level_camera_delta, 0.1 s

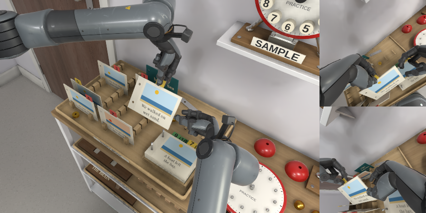R 76 536 430, -81 19 56, 57 48 67, 18, tips 17 30 124, 25 64 124, 6 64 124, -13 40 66. L 16 479 517, -29 87 -39, -51 -49 -71, 0, tips 16 -42 123, 24 -55 124, 6 -54 124, -14 -43 56. Base. Camera 727, 2 75 66, 100 -2 0

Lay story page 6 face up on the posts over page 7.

R492501503499497502499t500501500i500499500m500499500r500500499 L500500500500500500501t506470485i499517492m500516491r500500500
